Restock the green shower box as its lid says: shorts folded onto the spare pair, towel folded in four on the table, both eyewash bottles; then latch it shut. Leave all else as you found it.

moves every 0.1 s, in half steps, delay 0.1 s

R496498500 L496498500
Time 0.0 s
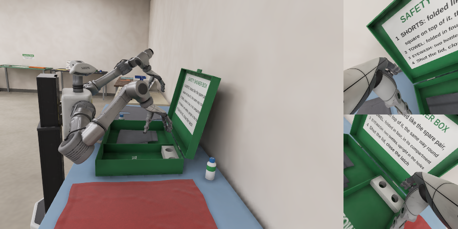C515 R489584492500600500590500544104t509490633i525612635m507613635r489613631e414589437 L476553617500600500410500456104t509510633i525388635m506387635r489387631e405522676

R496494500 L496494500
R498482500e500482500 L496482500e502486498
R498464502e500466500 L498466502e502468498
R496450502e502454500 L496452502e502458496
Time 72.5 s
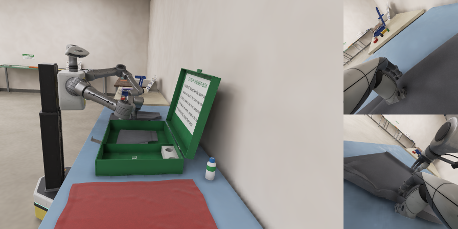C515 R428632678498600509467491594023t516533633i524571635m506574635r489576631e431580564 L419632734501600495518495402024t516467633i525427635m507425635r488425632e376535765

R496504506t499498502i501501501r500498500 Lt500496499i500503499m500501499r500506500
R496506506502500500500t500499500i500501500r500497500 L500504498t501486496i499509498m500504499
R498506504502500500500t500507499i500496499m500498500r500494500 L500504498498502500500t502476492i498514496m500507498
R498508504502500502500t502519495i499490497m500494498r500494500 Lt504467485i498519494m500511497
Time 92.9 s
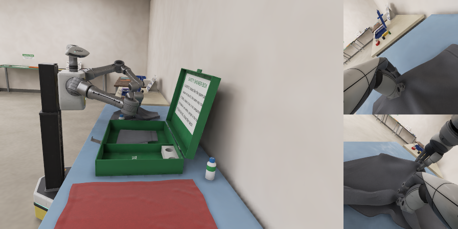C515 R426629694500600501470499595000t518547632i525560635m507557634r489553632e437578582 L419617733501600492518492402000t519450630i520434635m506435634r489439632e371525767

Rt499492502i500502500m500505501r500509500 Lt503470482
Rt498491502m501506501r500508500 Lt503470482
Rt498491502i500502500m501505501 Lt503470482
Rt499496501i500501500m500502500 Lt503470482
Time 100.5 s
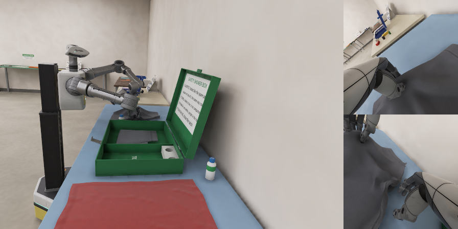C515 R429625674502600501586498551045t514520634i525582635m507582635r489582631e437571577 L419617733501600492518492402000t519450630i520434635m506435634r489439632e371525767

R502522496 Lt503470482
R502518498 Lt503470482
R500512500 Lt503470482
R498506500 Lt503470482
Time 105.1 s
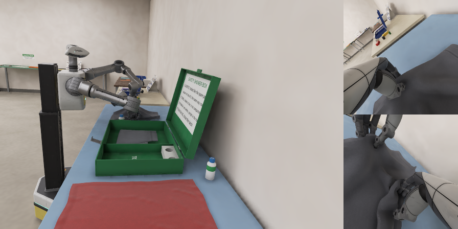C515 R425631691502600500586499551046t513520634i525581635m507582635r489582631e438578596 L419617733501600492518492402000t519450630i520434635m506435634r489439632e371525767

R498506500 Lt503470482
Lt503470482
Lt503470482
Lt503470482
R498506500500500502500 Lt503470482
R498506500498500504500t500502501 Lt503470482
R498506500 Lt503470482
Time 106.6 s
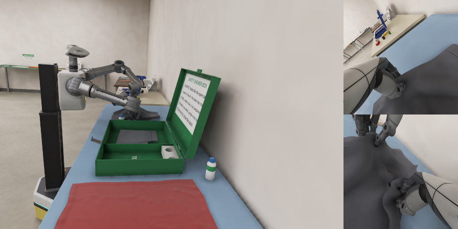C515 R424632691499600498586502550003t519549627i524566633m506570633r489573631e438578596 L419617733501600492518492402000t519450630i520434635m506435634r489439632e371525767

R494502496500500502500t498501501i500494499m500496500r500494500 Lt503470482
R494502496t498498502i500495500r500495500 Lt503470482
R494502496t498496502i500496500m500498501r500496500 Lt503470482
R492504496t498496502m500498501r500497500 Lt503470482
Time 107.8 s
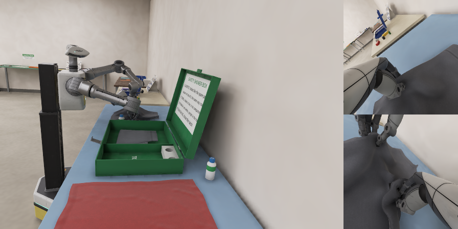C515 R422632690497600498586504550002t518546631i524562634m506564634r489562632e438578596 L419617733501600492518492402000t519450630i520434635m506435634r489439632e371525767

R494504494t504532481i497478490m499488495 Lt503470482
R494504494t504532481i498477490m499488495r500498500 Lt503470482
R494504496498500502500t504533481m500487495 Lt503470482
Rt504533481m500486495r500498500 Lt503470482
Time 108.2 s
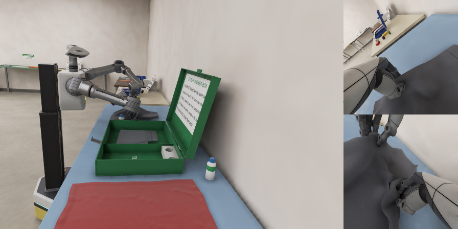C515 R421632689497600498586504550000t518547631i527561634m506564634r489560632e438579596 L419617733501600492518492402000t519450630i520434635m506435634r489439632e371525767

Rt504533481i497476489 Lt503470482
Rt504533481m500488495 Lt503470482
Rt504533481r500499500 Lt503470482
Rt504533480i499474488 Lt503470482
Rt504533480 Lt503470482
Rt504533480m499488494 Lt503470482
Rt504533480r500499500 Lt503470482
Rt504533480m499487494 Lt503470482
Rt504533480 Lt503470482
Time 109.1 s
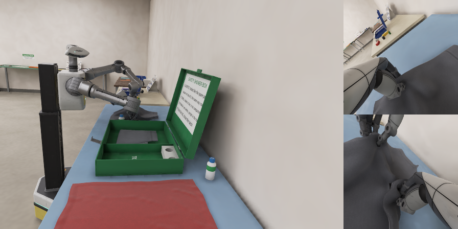C515 R421632689496600498586504550000t518548631i524563635m507562635r489557632e438578596 L419617733501600492518492402000t519450630i520434635m506435634r489439632e371525767

R500500496t504533480 L498496498t503470482
R502494494t504533480e504486494 L498494498t503470482
R504484494t504533480 L498492500t503470482
R504476492t504534480 L498492500502500500500t503470482
R505470490t504534480 L498490498504500500500t503470482
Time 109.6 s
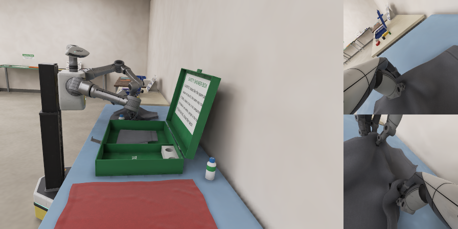C515 R422630688496600497586505550000t518548631i524562635m507562635r489557632e439576595 L419616733501600492518492402000t519450630i520434635m506435634r489439632e371525767

R507468490t504534480 L498490498504500500500t503470482
R507466490500502498500t504534480i496474488 L498488498504500502500t503470482
R507464488500504498500t504534480 L498488498504498502500t503470482
R507464488502506498500t504534480m499486493r500499500 L498488498504498500500t503470482
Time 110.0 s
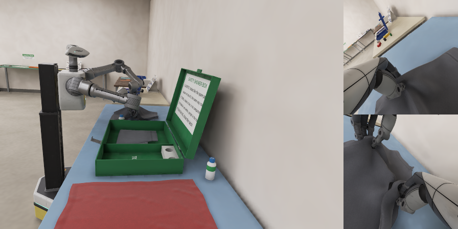C515 R424624686496600498587504550000t518548631i525563635m507562635r489557632e439572593 L419614733501600495518495402000t519450630i520434635m506435634r489439632e372524766

R509466487502506498500t504534480i495474488 L498490498504500500500t503470482
R509466485500506496500t504534479m499485493 L498490500t503470482
R507468486500504496500t504534479 L498490500504500500500t503470482
R505472488500504498500t504534479i495473487 L498490502504500500500t503470482i501526489e505492490
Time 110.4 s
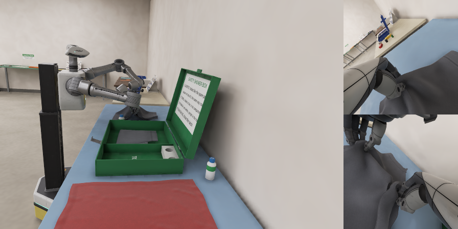C515 R426617684498600499589502546000t518548631i525562636m506562635r489556632e440568590 L419612733501600497518497402000t519450630i520434635m506435634r489439632e372522765

R505474486500504498500t504535479r500499500 L498490502504500502500t504470482
R505478486500504498500t504535479 L498492502t504469482i498526489m500512495
R503482490t504535479 L498494502504500500500t504467481i490520491m500513495r500502500
R502490494500502500500t504535479m500485493e500488496 Lt504468481
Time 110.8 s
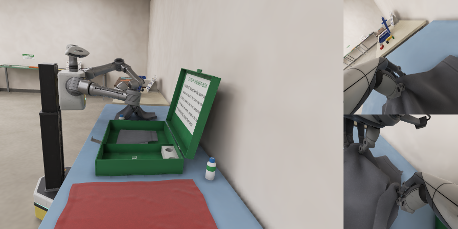C515 R427612681500600500590501544000t518548631i526562636m505562636r489555632e440564588 L419611733500600499518499402000t519451630i531440634m506436634r489439632e373521763

Rt504535479 Lt504468481i496526488m500512495r500502500
Rt504535479 Lt504468480
Rt505535479 Lt504468480
Rt505535479 Lt504468481i498528487m499511495r500501500
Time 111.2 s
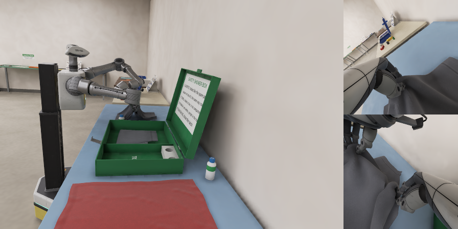C515 R428610681500600500590501543000t518549632i526562636m505562636r489555632e440563588 L419610733500600500518500402000t519450630i522435636m507438634r489441632e373520763

Rt505535479 Lt504468481
Rt505535479 Lt504468481
Rt505535479 Lt504467480r500501499
R498496500t505535479 L498496500t504467480m500512494
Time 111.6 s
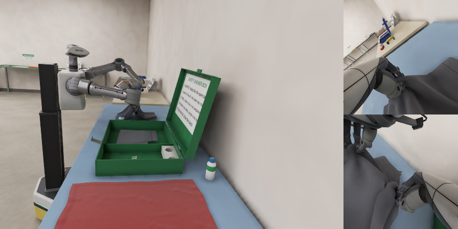C515 R428611681500600500590501543000t518549632i526562636m505562636r489555632e440563588 L419610733500600500518500402000t519449631i527436636m506438635r489441632e373520763

R498488500t505535478i494472487 L498490500t504467480r500501500
R500480498t505535478 L498480500t504467480r500501500
R500470498t505535478m500484492r500499500 L498470500t504467480i493527487
R498464498t505536478 L498464500t504467480m499513494
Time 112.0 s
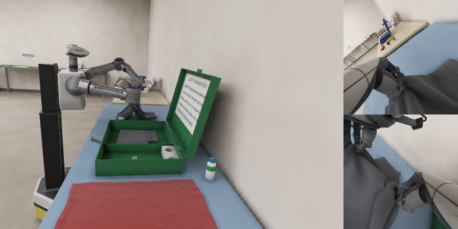C515 R428608681499600500590501543000t518548632i526562636m505562636r489555632e440561588 L419608733500600500518500402000t519449631i528436636m506438635r489442632e372519763

R498458500t505536478 L498458500t504467480
R500454500t505536478 L500454500t504467480
R500448500t505536478 L500448500t504467480
R500444498t505536478 L500446500t504468480
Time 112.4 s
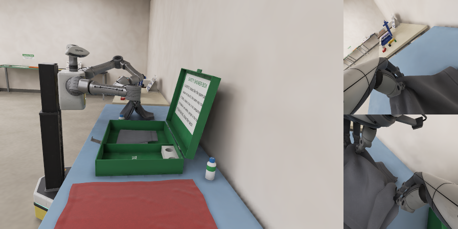C515 R428599681500600500590501543000t518548632i526562636m504561636r489554632e441556588 L419599733500600500518500402000t519449631i527436636m505438635r489443631e370515763

R500440500t505536478e500458498 L500442500t504468479i494528487
R500438500t505536478e498454498 L500438500t504468479r500501500e485464489
R502436500t505536478e496454498 L500436500t504468480e481448481
R502434498t505536478 L500434500t504468480e483452481
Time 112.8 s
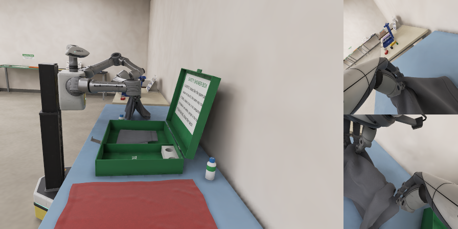C515 R429587681499600500590501543000t518548632i526562636m504561636r489554632e440547587 L420587733500600500518500402000t519449631i526435636m505438635r489443632e366508762

R500434498t505536478 L500432500t504468480e483462487
R502430500t505536478 L500432502t504467480e481456481
R502430500t505536478i494472486 L500432502t504467480e481456479
R500430498t505536478 L500430500t504467479e481458477
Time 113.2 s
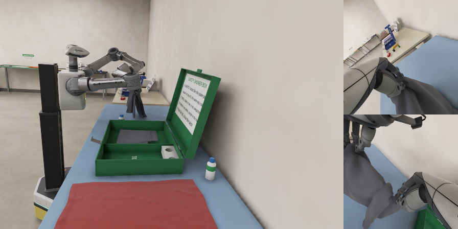C515 R430573681499600500590501543000t518548632i526562636m504561636r489554632e439537587 L420573734500600500518500402000t519448631i526435636m505438635r489443632e361497759

R500432498t505536478 L500430498t504467479i495529486e478458473
R500432500t505536478 L500434500t504467479e481464475
R502434500t505536478 L500436500500500500500t504467479e483464475
R502436500t505536478e488456499 L500436500t504467479e482464473
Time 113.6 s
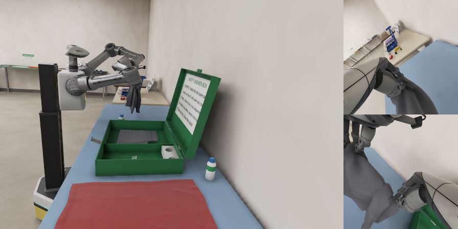C515 R430558680499600500590501543000t518548632i526562636m504561636r489554632e437528587 L421559734500600500518500402000t519448631i526435636m505438635r489443632e356488754

R500440500t505536478e482446493 L500438500t504467479e487474479
R500442498t505536478e482450495 L500442500t504467479e491484486
R500444498t505536478 L498446500t504467479e493486488
R500450500t505536478 L500452500t504467479e493482482
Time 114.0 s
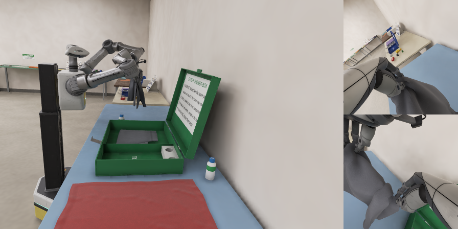C515 R431546680499600500590501543000t518548632i526562636m504561636r489554632e434517586 L421546734500600500518500402000t519448631i526435636m505438635r489443632e352481750

R500454500t505536478 L500456502t504467479e491478475
R498460500t505536478 L498460500t504467479e493482476
R498466498t505536478 L498464500t504467479
R498470498t505536478 L498470500t504467479
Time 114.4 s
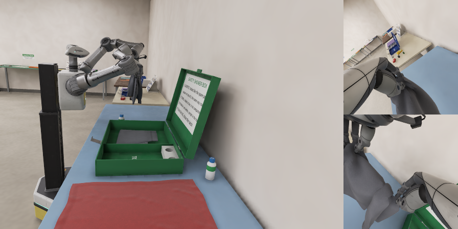C515 R431537680499600500590501543000t518548632i526562636m504561636r489554632e432512587 L422537734500600500518500402000t519448631i526435636m505438635r489443632e349477746

R498480500t505536478 L498482500t504467479
R498492500t505536478 Lt504467479
Rt505536478 Lt504467479
Rt505536478 Lt504467479
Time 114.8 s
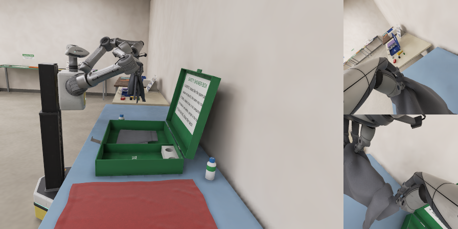C515 R431534680499600500590501543000t518548632i526562636m504561636r489554632e431511587 L422534734500600500518500402000t519448631i526435636m505438635r489443632e348476745

Rt505536478 Lt504467479
Rt505536478 Lt504467479
Rt505536478 Lt504467479
Rt505536478 Lt504467479
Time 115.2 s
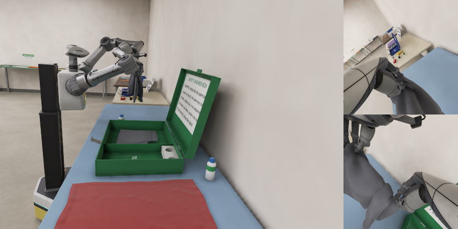C515 R432534680499600500590501543000t518548632i526562636m504561636r489554632e431511587 L422534734500600500518500402000t519448631i526435636m505438635r489443632e348476745

Rt505536478 Lt504467479
Rt505536478 Lt504467479
Rt505536478 Lt504467479
Rt505536478 Lt504467479
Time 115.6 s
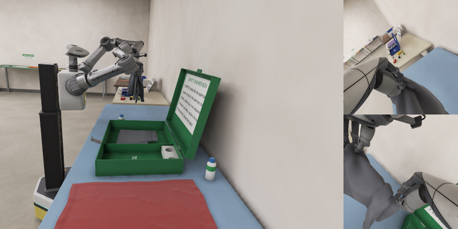C515 R432534680499600500590501543000t518548632i526562636m504561636r489554632e431511587 L422534734500600500518500402000t519448631i526435636m505438635r489443632e348476745

Rt505536478 Lt504467479
Rt505536478 Lt504467479
Rt505536478 Lt504467479
Rt505536478 Lt504467479
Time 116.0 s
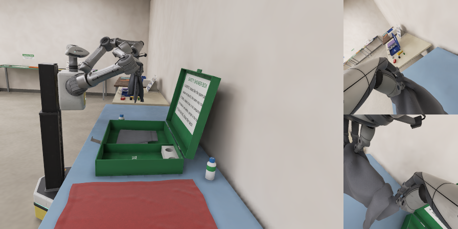C515 R432534680499600500590501543000t518548632i526562636m504561636r489554632e431511587 L422534734500600500518500402000t519448631i526435636m505438635r489443632e348476745

Rt505536478 Lt504467479
Rt505536478 Lt504467479
Rt505536478 Lt504467479
Rt505536478 Lt504467479 B500498500
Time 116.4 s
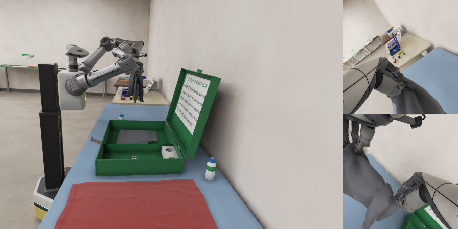C515 R432534680499600500590501543000t518548632i526562636m504561636r489554632e431511587 L422534734500600500518500402000t519448631i526435636m505438635r489443632e348476745

Rt505536478 Lt504467479 B499492500
Rt505536478 Lt504467479 B497484499
Rt505536478 Lt504467479 B495476499
Rt505536478 Lt504467479 B494468499
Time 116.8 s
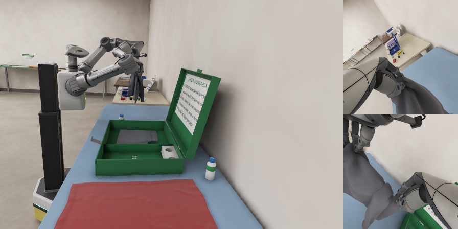C515 R432534677500600499590501543000t518548632i526562636m504561636r489554632e432511583 L423535730500600500518500402000t519448631i526435636m505438635r489443632e349476742

Rt505536478 Lt504467479 B493460499
Rt505536478 Lt504467479 B491454498
Rt505536478 Lt504467479 B490448498
Rt505536478 Lt504467479 B489443498
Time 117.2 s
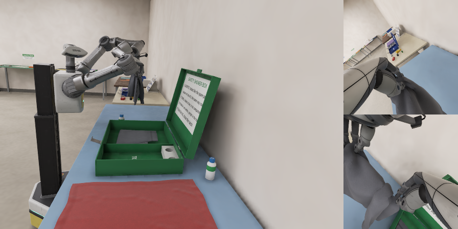C515 R436534657499600499591501542000t518548632i526562636m504561636r489554632e435511567 L427534711500600500517500402000t519448631i526435636m505438635r489443632e353476725

Rt505536478 Lt504467479 B489438498
Rt505536478 Lt504467479 B488434497
Rt505536478 Lt504467479 B487431497
Rt505536478 Lt504467479 B486430497
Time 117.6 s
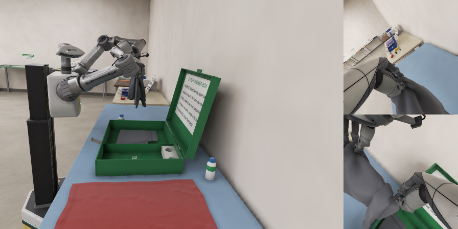C515 R442534630500600500591501542000t518548632i526562636m504561636r489554632e439511540 L433534683500600500517500401000t519448631i526435636m505438635r489443632e359476699

Rt505536478 Lt504467479 B487430497
Rt505536478 Lt504467479 B487430497
Rt505536478 Lt504467479 B487431497
Rt505536478 Lt504467479 B487433497
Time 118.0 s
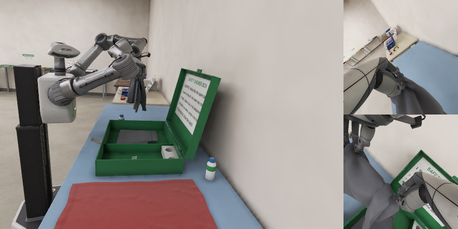C515 R448534598499600500591501541000t518548632i526562636m504561636r489554632e445511508 L439534651500600500516500401000t519448631i526435636m505438635r489443632e365476668

Rt505536478 Lt504467479 B488436498
Rt505536478 Lt504467479 B489440498
Rt505536478 Lt504467479 B490445498
Rt505536478 Lt504467479 B491451498
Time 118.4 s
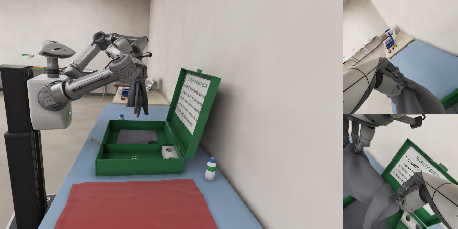C515 R453534569499600500591501540000t518548632i526562636m504561636r489554632e449511480 L445534623500600500515500401000t519448631i526435636m505438635r489443632e371476640

Rt505536478 Lt504467479 B492457498
Rt505536478 Lt504467479 B493465499
Rt505536478 Lt504467479 B495472499
Rt505536478 Lt504467479 B497480499
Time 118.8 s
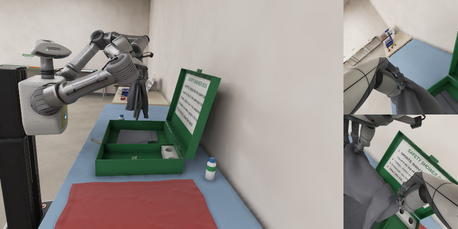C515 R456534552499600500592501540000t518548632i526562636m504561636r489554632e452511461 L448534605500600501515501401000t519448631i526435636m505438635r489443632e375476621

Rt505536478 Lt504467479 B498488500
Rt505536478 Lt504467479
Rt505536478 Lt504467479
Rt505536478 Lt504467479
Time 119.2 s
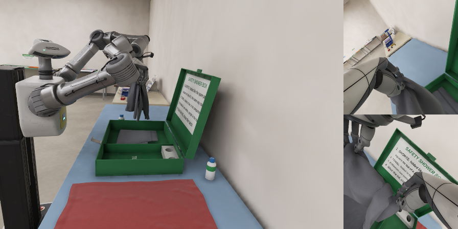C515 R457534547499600500592501540000t518548632i526562636m504561636r489554632e453511455 L449534601500600500515500401000t519448631i526435636m505438635r489443632e376476615

Rt505536478 Lt504467479
Rt505536478 Lt504467479
Rt505536478 Lt504467479
Rt505536478 Lt504467479
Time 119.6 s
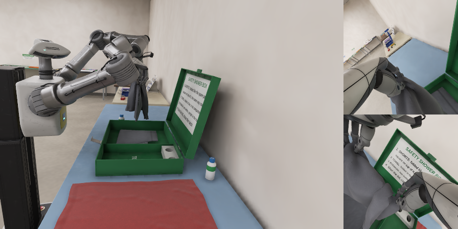C515 R457534548499600500592501540000t518548632i526562636m504561636r489554632e453511454 L449534601500600500515500401000t519448631i526435636m505438635r489443632e376476615

Rt505536478 Lt504467479
Rt505536478 Lt504467479
Rt505536478 Lt504467479
Rt505536478 Lt504467479
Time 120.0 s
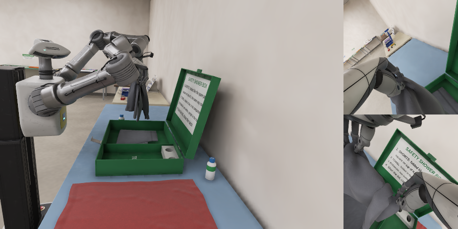C515 R457534548499600500592501540000t518548632i526562636m504561636r489554632e453511454 L449534602500600500515500401000t519448631i526435636m505438635r489443632e376476615

Rt505536478 Lt504467479
Rt505536478 Lt504467479
Rt505536478 Lt504467479
Rt505536478 Lt504467479
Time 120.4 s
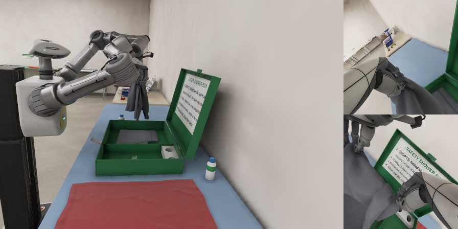C515 R457534548499600500592501540000t518548632i526562636m504561636r489554632e453511454 L449534601500600500515500401000t519448631i526435636m505438635r489443632e376476615

Rt505536478 Lt504467479
Rt505536478 Lt504467479
Rt505536478 Lt504467479
Rt505536478 Lt504467479
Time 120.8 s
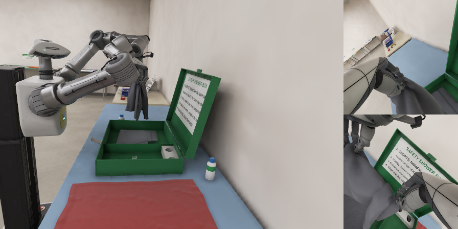C515 R457534548499600500592501540000t518548632i526562636m504561636r489554632e453511454 L449534602500600500515500401000t519448631i526435636m505438635r489443632e376476615

Rt505536478 Lt504467479
Rt505536478 Lt504467479
Rt505536478 Lt504467479
Rt505536478 Lt504467479
Rt505536478 Lt504467479
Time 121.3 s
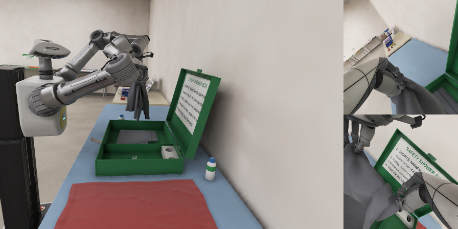C515 R457534548499600500592501540000t518548632i526562636m504561636r489554632e453511454 L449534602500600500515500401000t519448631i526435636m505438635r489443632e376476615

Rt505536478 Lt504467479
Rt505536478 Lt504467479
Rt505536478 Lt504467479
Rt505536478 Lt504467479
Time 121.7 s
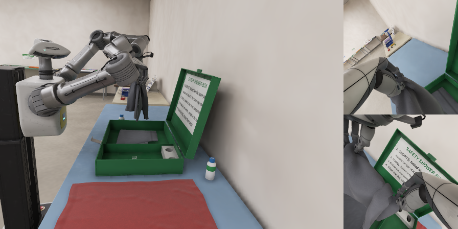C515 R457534548499600500592501540000t518548632i526562636m504561636r489554632e453511454 L449534602500600500515500401000t519448631i526435636m505438635r489443632e376476615

Rt505536478 Lt504467479
Rt505536478 Lt504467479
Rt505536478 Lt504467479
Rt505536478 Lt504467479
Rt505536478 Lt504467479
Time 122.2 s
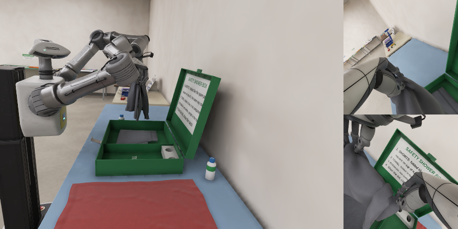C515 R457534548499600500592501540000t518548632i526562636m504561636r489554632e453511454 L449534602500600500515500401000t519448631i526435636m505438635r489443632e376476615

Rt505536478 Lt504467479
Rt505536478 Lt504467479
Rt505536478 Lt504467479
R500498500t505536478 L500498500t504467479 B499500500
R504498500t505536478 L504498502t504467479 B497500500
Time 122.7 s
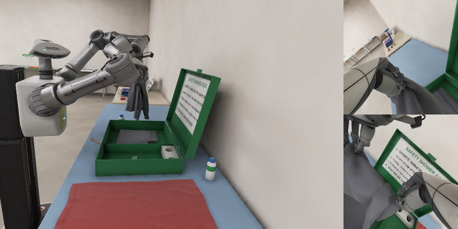C515 R457534548499600500592501540000t518548632i526562636m504561636r489554632e453511454 L449534602500600500515500401000t519448631i526435636m505438635r489443632e376476615

R508498502t505536478 L508498502t504467479 B494501500
R512496501t505536478 L510498501t504467479 B492502500
R514496503t505536478 L514496503t504467479 B490502500
R518498505t505536478 L518496505t504467479 B489502500
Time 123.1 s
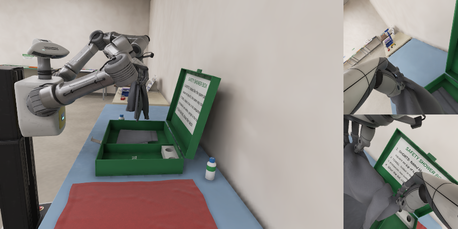C515 R457534548499600500592501540000t518548632i526562636m504561636r489554632e451511454 L449534601500600500515500401000t519448631i526435636m505438635r489443632e375477614

R524500505t505536478 L522498505t504467479 B487502500
R526498502t505536478 L526498504t504467479 B486502500
R526498502t505536478 L526498504t504467479 B485503501
R526496504t505536478 L526498506t504467479 B485503501
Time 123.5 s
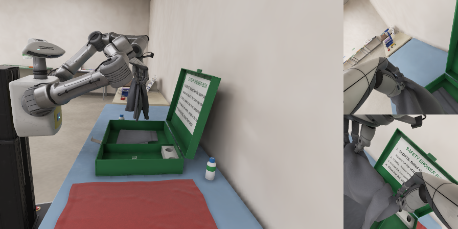C515 R457534548499600499592501540000t518548632i526562636m504561636r489554632e447513454 L449534601500600500515500401000t519448631i526435636m505438635r489443632e374479611

R526498506t505536478 L527498508t504467479 B485503500
R526498506t505536478 L526498506t504467479 B485503500
R528498504t505536478 L526498504t504467479 B485502500
R524496505t505536478 L524498505t504467479 B486502500
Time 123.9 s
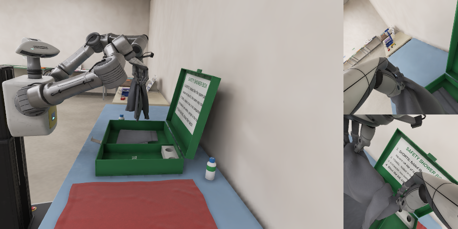C515 R457534548499600500592501540000t518548632i526562636m504561636r489554632e441514454 L449534602500600500515500401000t519448631i526435636m505438635r489443632e372481608

R522498503t505536478 L522496503t504467479 B487502500
R518500503t505536478 L518498505t504467479 B488502500
R516498503t505536478 L514500505t504467479 B490502500
R512496503t505536478 L510498503t504467479 B493502500
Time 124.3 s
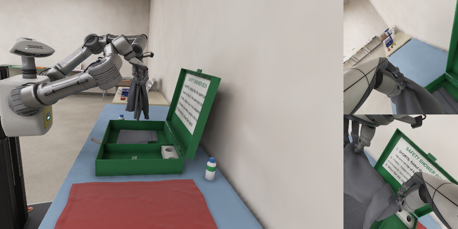C515 R457534548499600500592501540000t518548632i526562636m504561636r489554632e436515454 L449534602500600500515500401000t519448631i526435636m505438635r489443632e370484604

R508498502t505536478 L508498502t504467479 B495501500
Rt505536478 L504498502t504467479 B497500500
R500498498t505536478 Lt504467479
Rt505536478 Lt504467479
